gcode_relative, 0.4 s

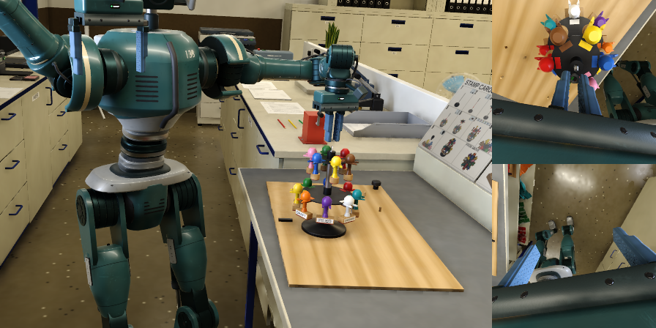R 389 -269 480, 0 0 -100, 0 -100 0, 110. L 364 357 271, 0 0 -100, -28 -96 0, 14. Base. Camera 1334 -678 621, -75 58 -30, 60 80 5

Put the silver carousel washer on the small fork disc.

T2 G91 G1 X4.7 Y-3.2 Z-1.5 A-0.1 B0.1 C0.6 S0.4
